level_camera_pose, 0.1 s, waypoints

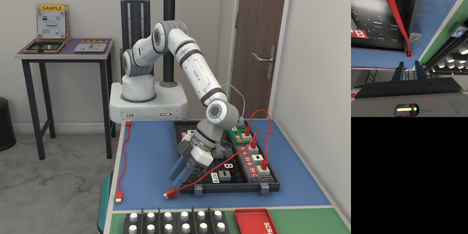R 10 582 792, -55 81 -20, 33 0 -94, 29. Base. Camera 1460, 1 44 90, 100 -2 0
R502645448445581480533500406029 B500500500

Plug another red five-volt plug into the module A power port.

R501651447445581481533500406029 B499500500
